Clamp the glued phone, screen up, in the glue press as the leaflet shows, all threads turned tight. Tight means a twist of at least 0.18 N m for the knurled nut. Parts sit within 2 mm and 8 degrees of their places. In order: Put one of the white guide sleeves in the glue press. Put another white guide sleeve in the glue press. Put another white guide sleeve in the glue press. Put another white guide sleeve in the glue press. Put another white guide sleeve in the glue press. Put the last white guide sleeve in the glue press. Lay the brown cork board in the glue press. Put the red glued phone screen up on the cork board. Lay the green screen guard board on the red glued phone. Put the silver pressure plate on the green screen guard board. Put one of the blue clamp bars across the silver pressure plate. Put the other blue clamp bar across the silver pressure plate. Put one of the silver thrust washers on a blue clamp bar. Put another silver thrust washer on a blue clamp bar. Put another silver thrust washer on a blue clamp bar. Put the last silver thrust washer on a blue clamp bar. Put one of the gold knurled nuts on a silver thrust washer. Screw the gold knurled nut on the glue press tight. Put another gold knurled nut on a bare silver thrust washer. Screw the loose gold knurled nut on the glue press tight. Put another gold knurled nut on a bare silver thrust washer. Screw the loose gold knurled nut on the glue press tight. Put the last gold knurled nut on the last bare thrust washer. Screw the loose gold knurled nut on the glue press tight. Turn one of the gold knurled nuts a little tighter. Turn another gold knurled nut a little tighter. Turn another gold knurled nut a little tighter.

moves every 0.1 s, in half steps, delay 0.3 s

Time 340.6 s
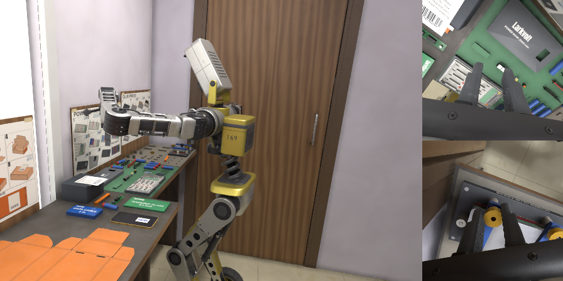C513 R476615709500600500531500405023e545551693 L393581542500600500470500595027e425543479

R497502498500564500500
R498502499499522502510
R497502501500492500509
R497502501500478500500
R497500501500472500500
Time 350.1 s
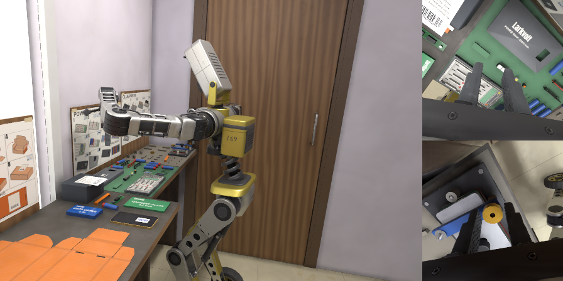C513 R474615708500600500594500465032e544552693 L393581542500600500470500595027e425543479

R500500500500388500500
R500500500500388500500
R500500500500394500500
R500500500500432500500
R500500500500482500484
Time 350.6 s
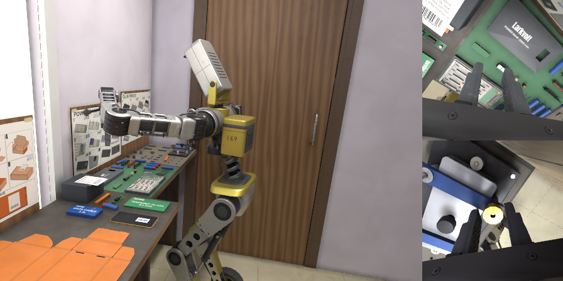C513 R474615708500600500578500562032e544552693 L393581542500600500470500595027e425543479

R500500500500542500500
R500500500500588500500e499494502
R498500499500608500500
R498500499500612500500
R498500499500614500500
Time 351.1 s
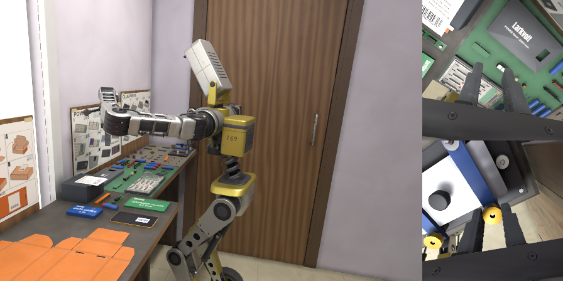C513 R474615708500600500550500587023e544552693 L393581542500600500470500595027e425543479

R498500499500614500490
R498500499500612500500
R498500499500612500500
R498500499500612500500
R498500499500614500500
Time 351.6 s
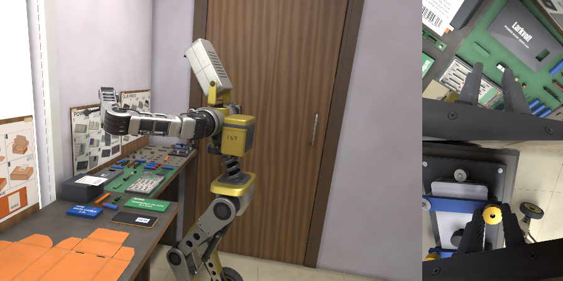C513 R474615708500600500600500503023e544552693 L393581542500600500470500595027e425543479

R498500499500614500500
R498500499500612500500e500494500 Le502500501
R498500499499612502500
R498500499499612502500
R498500499499612502500
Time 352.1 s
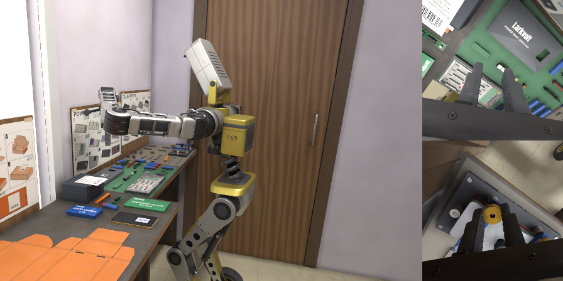C513 R474615708500600500554500416023e544552693 L393581542500600500470500595027e425543479

R498500499500606500500
R498500499500568500500
R498500499500526500500
hold
hold
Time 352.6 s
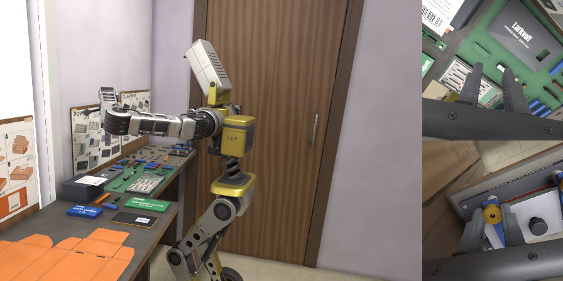C513 R474615708500600500458500409023e544552693 L393581542500600500470500595027e425543479

R498500499500454500510
R498500499500408500509
R500500500500386500500
R502500501500386500500
R502500501500388500500e501494503
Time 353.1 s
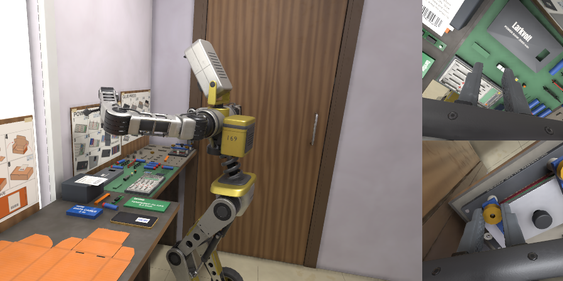C513 R474615708500600500457500410031e544552693 L393581542500600500470500595027e425543479

R500500500500388500500 Le498504503
R499500502500388500500
R500500500500386500500
R500500500500386500500
R500500500500388500500
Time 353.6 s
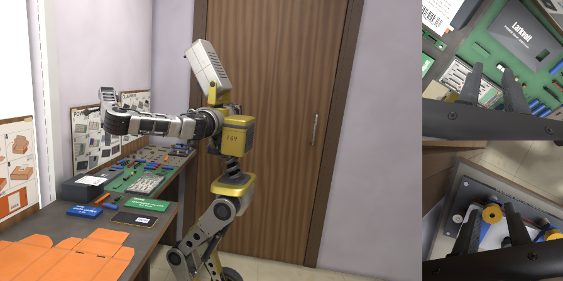C513 R474615708500600500556500417032e544551693 L393581542500600500470500595027e425543479

R500500500500388500500
R500500500500388500500
R500500500500386500500e501494503
R500500500500386500500
R500500500502388501500
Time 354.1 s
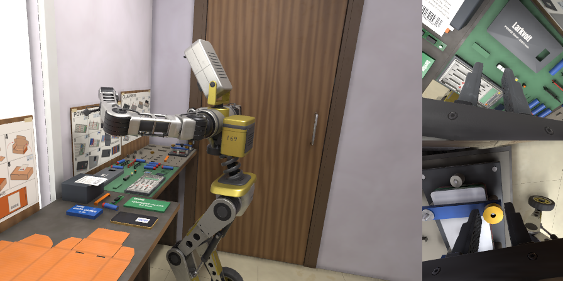C513 R474615708500600500600500505032e544552693 L393581542500600500470500595027e425543479

R500500500500396500500
R500500500500434500500
R500500500500482500484
R502500501501540498500
R500500500500586500500
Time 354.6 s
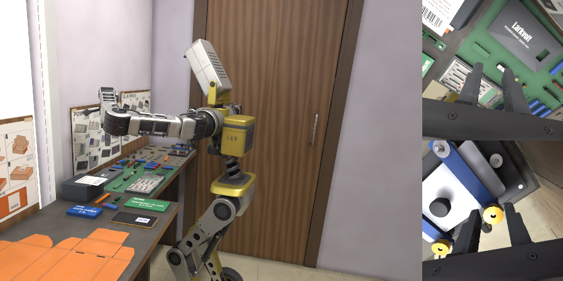C513 R474615708500600500549500587032e544551693 L393581542500600500470500595027e425543479

R500500500500610500500
R498500499500614500500
R498500499500612500490
R498500499500612500500
R498500499500614500500e501494503
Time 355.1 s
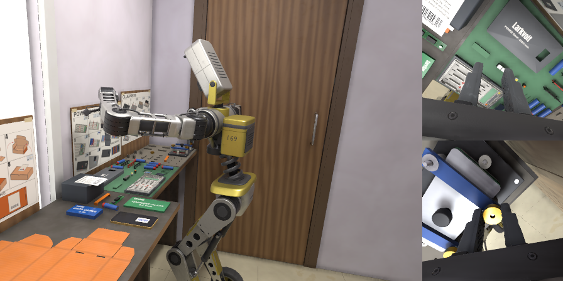C513 R474615708500600500579500561023e544552693 L393581542500600500470500595027e425543479

R498500499500614500500
R498500499500612500500
R498500499500612500500
R498500499499612502500
R498500499499612502500
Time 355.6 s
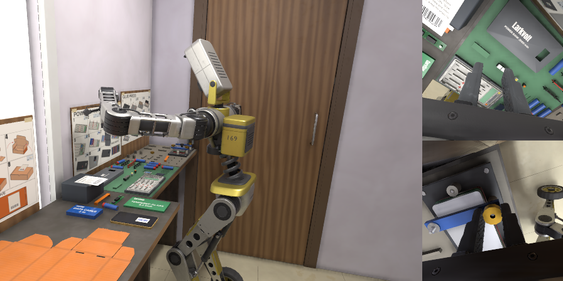C513 R474615709500600500593500463023e544551693 L393581542500600500470500595027e425543479

R498500499500614500500
R498500499500614500500
R498500499500612500500
R498500499500604500500e499494502
R498500499500568500500
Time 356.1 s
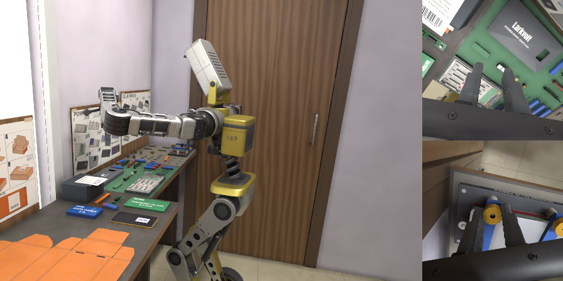C513 R474615708500600500516500401023e544552693 L393581542500600500470500595027e425543479

R497500501500520500510
R497500501500458500509
R500500500500412500500
R503500499500392500500
R502500501500388500500
